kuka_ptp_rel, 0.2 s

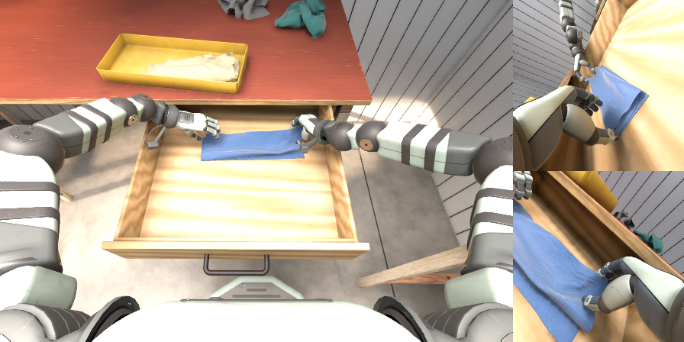R joints 85 41 64 90 10 18 -63, 604 -124 750, 15 29 -95, 94 24 22, 30, tips 13 18 104, 18 60 105, 3 60 105, -11 59 102. L joints 86 33 56 58 5 -50 -124, 594 153 754, 18 -28 -94, 3 96 -28, 47, tips 12 -9 104, 18 -69 105, 3 -69 105, -11 -69 102. Torso joints 651. Base. Head 0 60. Camera 122 0 1367, 50 0 -87, 0 -100 0

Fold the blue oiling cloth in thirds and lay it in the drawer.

R: PTP_REL {A1 -0.33, A2 0.23, A3 -0.02, A4 -0.05, A5 -1.19, A6 -0.06, A7 -0.47}
R: GRIP(28.9)
L: PTP_REL {A1 0.06, A2 -0.05, A3 -0.01, A4 -0.17, A5 0.02, A6 -0.16, A7 0.04}
L: GRIP(47.2)
